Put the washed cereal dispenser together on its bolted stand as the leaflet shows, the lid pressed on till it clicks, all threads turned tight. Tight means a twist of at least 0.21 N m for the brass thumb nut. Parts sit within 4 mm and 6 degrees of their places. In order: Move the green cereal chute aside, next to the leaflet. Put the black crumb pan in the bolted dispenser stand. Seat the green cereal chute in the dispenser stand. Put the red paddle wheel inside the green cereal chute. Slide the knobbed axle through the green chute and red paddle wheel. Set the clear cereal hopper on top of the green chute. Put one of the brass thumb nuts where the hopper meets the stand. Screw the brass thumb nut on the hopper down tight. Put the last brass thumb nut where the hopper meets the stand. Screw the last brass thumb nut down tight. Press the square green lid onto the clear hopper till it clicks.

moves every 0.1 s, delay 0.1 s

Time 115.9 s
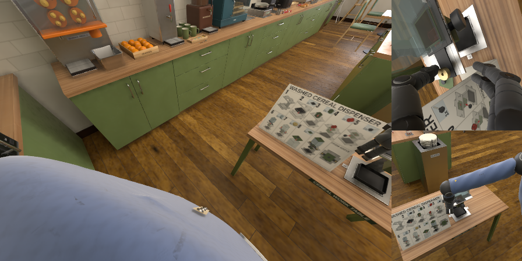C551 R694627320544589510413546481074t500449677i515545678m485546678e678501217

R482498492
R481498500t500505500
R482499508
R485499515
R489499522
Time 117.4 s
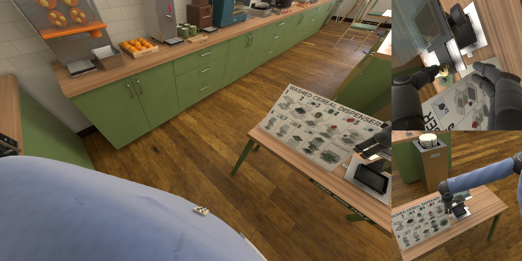C551 R695627321544589510413545481074t500449677i515545678m485546678e678501218

R486499486t500504499
R483498493t500505499
R482499501
R482499508t500505500
R485498516
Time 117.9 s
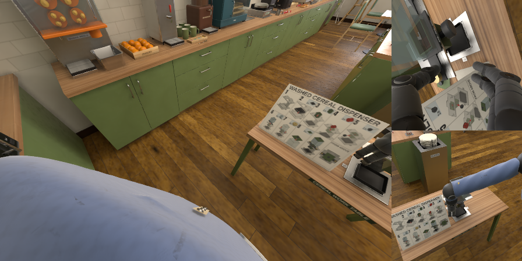C551 R688627317545589510413546482071t500452676i515545678m485546678e678500219

R489498522
R495499527t500501500
R504500523t500497500e498502515
R511499514t500495501e500502505
R514498506t500496500e502504498
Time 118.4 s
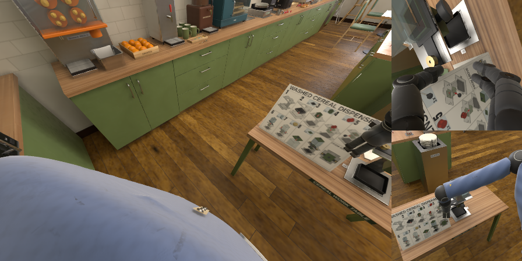C551 R687627327545589509413546482067t500457676i515545678m485546678e676499228

R513497504t500497500
R510497505t500497500
R505498505
R502498503
hold
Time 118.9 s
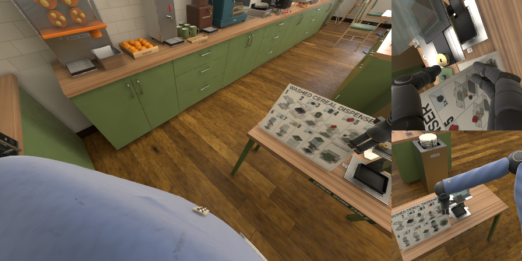C551 R693627330544589510413545481070t500453676i515545678m485546678e676500228

hold
hold
R498498495
R499498489
R502498483
